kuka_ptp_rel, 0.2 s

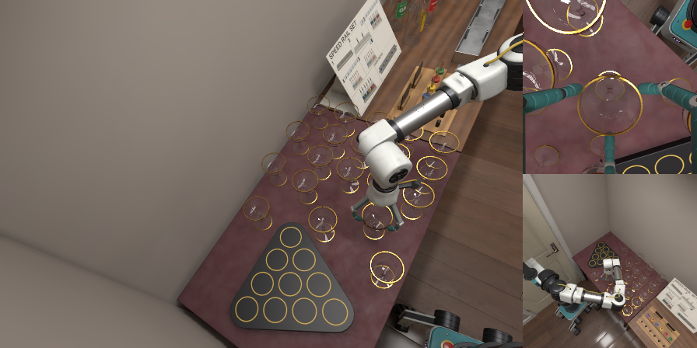R joints 73 63 -92 108 -104 76 138, 429 -262 114, 0 0 -100, 2 100 0, 86, tips 0 -50 200, 43 25 199, -43 25 199. Torso joints 415. Base. Camera 412 174 1069, 37 -41 -83, -90 -40 -20

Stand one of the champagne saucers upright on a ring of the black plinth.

GRIP(65.6)
SET_thumb({thumb_x 0.0, thumb_y 10.2, thumb_z -1.9})
SET_index({index_x -13.6, index_y -7.2, index_z -2.4})
SET_middle({middle_x 13.9, middle_y -7.5, middle_z -2.4})
